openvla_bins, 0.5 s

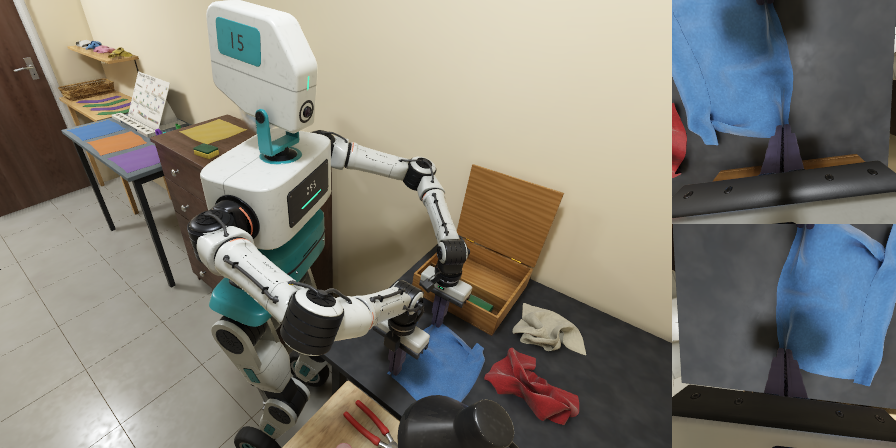R 154 373 982, 0 82 57, 74 39 -55, 2. L 296 283 1108, 1 82 57, -74 -38 55, 2. Base. Camera 883, 0 -82 -58

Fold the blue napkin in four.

123 92 107 129 125 129 0 123 91 108 129 129 130 0 128 128 128
